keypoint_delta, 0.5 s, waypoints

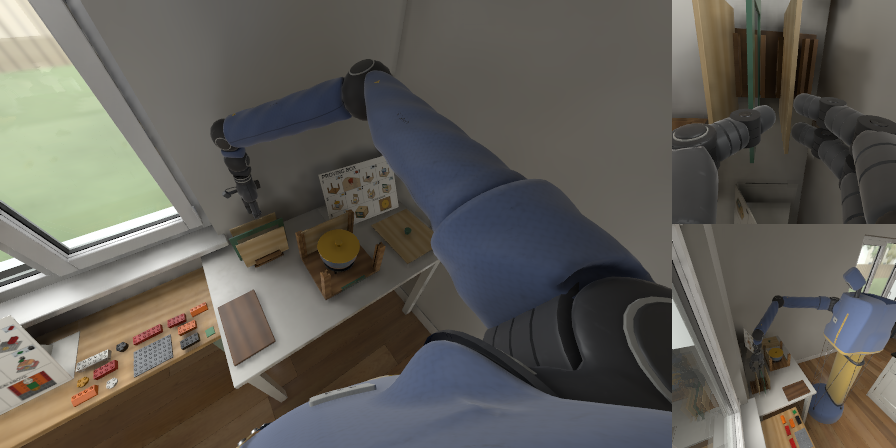R -342 679 693, -6 99 9, -52 -11 85, 16, tips 0 -20 177, 15 18 178, -15 18 179. Base. Head -23 47. Camera 913, 0 74 68, 100 0 0

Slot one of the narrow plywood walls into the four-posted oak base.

R478523500495500507499500499t500500500i500500500m500500500 B500500500 E501500
